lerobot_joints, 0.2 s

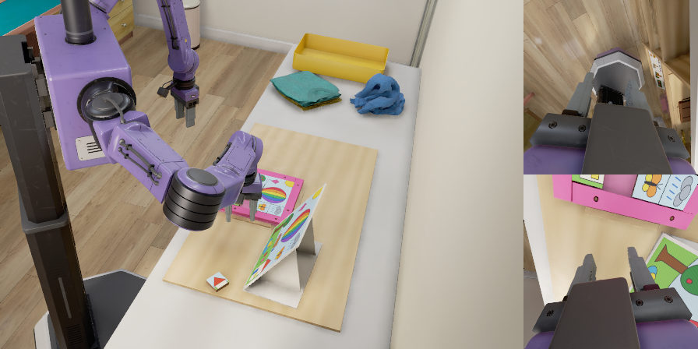R joints 100 79 58 134 -80 -85 8, 352 -277 872, 0 0 -100, 96 -29 0, 51. L joints 141 7 8 133 -47 -16 71, 353 216 867, 0 0 -100, 26 -97 0, 51. Torso joints 777. Base. Camera -46 -1173 1781, 35 70 -62, 91 -40 7
{"right_j1.pos": 99.7, "right_j2.pos": 78.8, "right_j3.pos": 57.6, "right_j4.pos": 133.5, "right_j5.pos": -80.1, "right_j6.pos": -85.5, "right_j7.pos": 8.2, "right_grip.pos": 54, "left_j1.pos": 140.7, "left_j2.pos": 7.3, "left_j3.pos": 7.9, "left_j4.pos": 132.7, "left_j5.pos": -47.4, "left_j6.pos": -15.8, "left_j7.pos": 70.9, "left_grip.pos": 54, "t1.pos": 776.6, "forward.pos": 0.0, "left.pos": 0.0, "turn_left.pos": 0.0}

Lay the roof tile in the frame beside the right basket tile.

{"right_j1.pos": 99.5, "right_j2.pos": 101.7, "right_j3.pos": 55.7, "right_j4.pos": 139.8, "right_j5.pos": -84.4, "right_j6.pos": -90.3, "right_j7.pos": -20.5, "right_grip.pos": 54, "left_j1.pos": 140.8, "left_j2.pos": 7.2, "left_j3.pos": 7.9, "left_j4.pos": 132.8, "left_j5.pos": -47.4, "left_j6.pos": -15.6, "left_j7.pos": 71.0, "left_grip.pos": 54, "t1.pos": 776.6, "forward.pos": 0.0, "left.pos": 0.0, "turn_left.pos": 0.0}
